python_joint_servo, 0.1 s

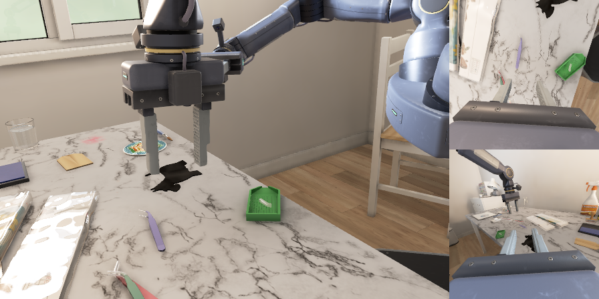R joints 16 79 46 70 33 46 62, 579 128 164, 0 100 -5, 100 0 0, 32. L joints 11 42 -39 68 11 60 89, 505 528 124, 5 5 -100, -75 -66 -7, 52. Torso joints 462. Camera 329 942 300, 25 -90 -35, -97 -24 -6
right.servo_j([0.278, 1.383, 0.794, 1.214, 0.571, 0.795, 1.074])
right.gripper.move(0.032)
left.servo_j([0.192, 0.736, -0.678, 1.179, 0.187, 1.048, 1.553])
left.gripper.move(0.052)
torso.move(0.462)

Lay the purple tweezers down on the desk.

left.servo_j([0.204, 0.741, -0.676, 1.111, 0.183, 1.180, 1.559])
left.gripper.move(0.062)
